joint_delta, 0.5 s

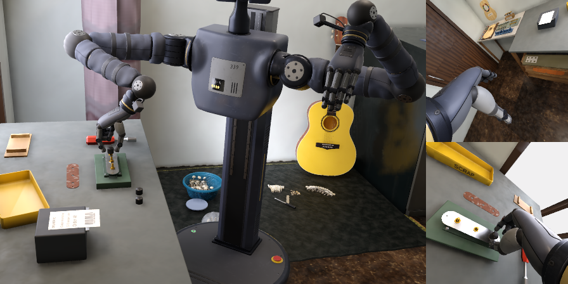R joints 97 49 -109 131 60 -104 137, 432 -240 62, 0 0 -100, 57 -82 0, 13, tips 15 27 124, 15 67 126, 6 43 74, -10 40 66, -22 39 60. L joints 18 91 30 118 97 -100 29, 374 410 346, 0 0 -100, -100 0 0, 96, tips 15 12 123, 21 -106 124, 4 -106 125, -13 -107 122, -28 -104 102. Torso joints 588. Camera 1607 669 740, -83 -39 -40, -45 89 6

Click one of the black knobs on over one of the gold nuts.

R500500500500500500500487t500510498i501487497m500500499r500500499l500500500 L500499500500499499500500
